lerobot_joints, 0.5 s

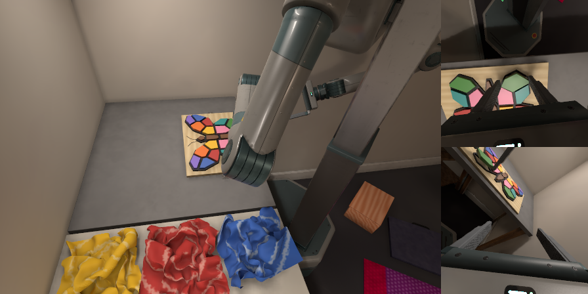R joints -46 23 -25 116 117 -1 13, 232 -86 57, 74 54 -40, 65 -39 66, 128. L joints -9 44 -47 134 20 -94 112, 218 230 37, 0 0 -100, -79 62 0, 78. Torso joints 927. Base. Camera -126 853 691, 42 -59 -69, -78 -62 5
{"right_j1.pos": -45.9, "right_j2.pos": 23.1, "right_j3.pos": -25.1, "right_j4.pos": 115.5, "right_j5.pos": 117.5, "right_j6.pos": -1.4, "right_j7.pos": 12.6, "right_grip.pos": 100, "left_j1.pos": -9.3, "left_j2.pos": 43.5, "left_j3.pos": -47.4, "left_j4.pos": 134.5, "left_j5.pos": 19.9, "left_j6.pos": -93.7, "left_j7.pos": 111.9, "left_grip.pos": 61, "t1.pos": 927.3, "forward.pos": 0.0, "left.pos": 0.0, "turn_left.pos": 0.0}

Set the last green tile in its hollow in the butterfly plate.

{"right_j1.pos": -45.9, "right_j2.pos": 23.1, "right_j3.pos": -25.1, "right_j4.pos": 115.5, "right_j5.pos": 117.5, "right_j6.pos": -1.4, "right_j7.pos": 12.6, "right_grip.pos": 100, "left_j1.pos": -9.7, "left_j2.pos": 43.0, "left_j3.pos": -47.7, "left_j4.pos": 131.4, "left_j5.pos": 19.1, "left_j6.pos": -90.9, "left_j7.pos": 110.9, "left_grip.pos": 56, "t1.pos": 927.4, "forward.pos": -0.1, "left.pos": -0.1, "turn_left.pos": 0.0}
